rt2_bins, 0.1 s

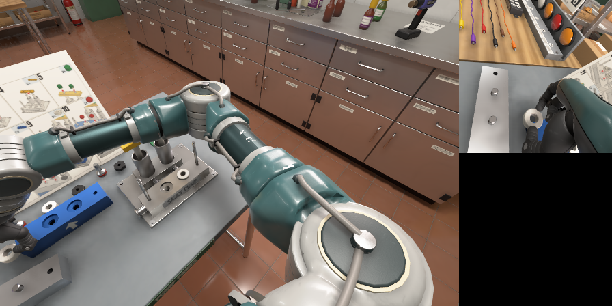R 497 139 918, -12 11 -99, 62 78 1, 15, tips 17 25 107, 17 66 108, 6 44 65, -10 41 58, -21 40 53. Base. Head -47 49. Camera 108 -59 1346, 45 -48 -75, -73 -69 0

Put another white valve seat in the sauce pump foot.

0 123 112 136 128 128 122 254 128 128 128 128 128 128 128 128 128 128 128 128 128 128 128 128 128 128 128 128
